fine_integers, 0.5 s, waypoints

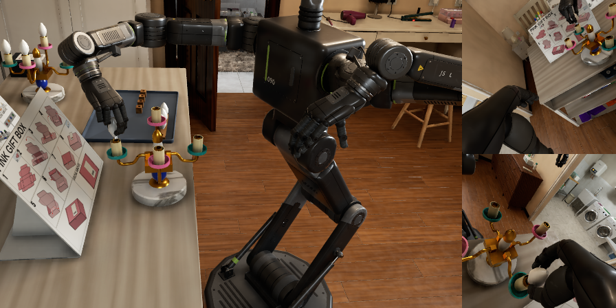R 529 -119 1077, -4 1 -100, -24 97 2, 25, tips 15 26 124, 24 65 126, 7 67 125, -10 42 56, -22 42 50. L 237 341 1183, 0 0 -100, -94 34 -1, 96, tips 15 12 123, 21 -106 124, 4 -106 125, -13 -107 122, -28 -104 102. Base. Camera 857 911 1652, -48 -70 -52, -84 54 5
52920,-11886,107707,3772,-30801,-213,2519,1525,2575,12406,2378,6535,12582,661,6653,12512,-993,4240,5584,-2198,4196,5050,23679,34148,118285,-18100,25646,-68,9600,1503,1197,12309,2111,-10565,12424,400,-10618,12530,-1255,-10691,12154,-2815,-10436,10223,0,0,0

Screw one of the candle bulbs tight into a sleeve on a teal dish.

52912,-11874,106999,3788,-30911,-276,1066,1619,3779,12120,2275,5882,12426,603,6136,12337,-1004,4258,5572,-2140,4153,5077,23669,34127,118293,-18098,25645,-75,9600,1501,1197,12309,2111,-10565,12424,400,-10618,12530,-1256,-10691,12154,-2816,-10436,10223,-3,-12,1
